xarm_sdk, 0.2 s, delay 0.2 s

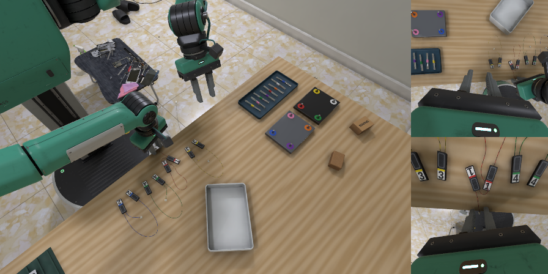R 446 201 12, 1 0 -100, 30 -95 1, 21. L 487 388 171, 39 -7 -92, -17 -99 0, 32. Camera 837 100 691, -40 32 -86, 65 76 -1
right.set_servo_cartesian([446.2, 200.9, 12.1, 179.7, -0.2, 17.4])
right.set_gripper_position(159)
left.set_servo_cartesian([486.5, 388.5, 170.7, 180.0, -23.4, -9.6])
left.set_gripper_position(244)

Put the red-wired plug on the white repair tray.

right.set_servo_cartesian([446.5, 200.6, 12.1, 179.7, -0.2, 17.4])
right.set_gripper_position(0)
